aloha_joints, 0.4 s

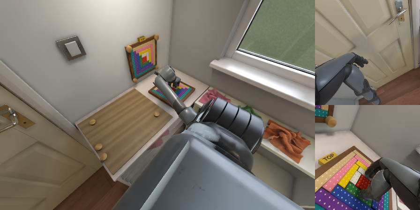R joints 3 26 20 87 -11 -85 70, 431 -630 41, 1 0 -100, 1 -100 0, 47, tips 17 15 123, 26 79 125, 6 79 124, -13 41 59. L joints 1 45 24 119 49 -90 5, 495 472 236, 0 0 -100, -100 0 0, 96, tips 17 13 122, 29 -106 123, 6 -107 125, -18 -107 121. Torso joints 690. Base. Head -50 51. Camera 99 -59 639, 40 -49 -78, -77 -64 0
[0.012, 0.788, 0.412, 2.069, 0.862, -1.567, 0.093, 1.00, 0.017, 0.013, 0.122, 0.029, -0.106, 0.123, 0.006, -0.107, 0.125, -0.018, -0.107, 0.121, 0.044, 0.461, 0.343, 1.515, -0.184, -1.481, 1.228, 0.49, 0.017, 0.015, 0.123, 0.026, 0.079, 0.125, 0.006, 0.079, 0.124, -0.013, 0.041, 0.059, 0.690, 0.000, 0.000, 0.000, -0.878, 0.888]

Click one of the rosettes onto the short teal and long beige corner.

[0.013, 0.788, 0.411, 2.069, 0.862, -1.567, 0.094, 1.00, 0.017, 0.013, 0.122, 0.029, -0.106, 0.124, 0.006, -0.107, 0.125, -0.018, -0.107, 0.121, -0.084, 0.431, 0.312, 1.794, -0.123, -1.522, 1.064, 0.39, 0.017, 0.017, 0.123, 0.026, 0.076, 0.125, 0.006, 0.077, 0.125, -0.013, 0.040, 0.067, 0.690, 0.000, 0.000, 0.000, -0.876, 0.888]
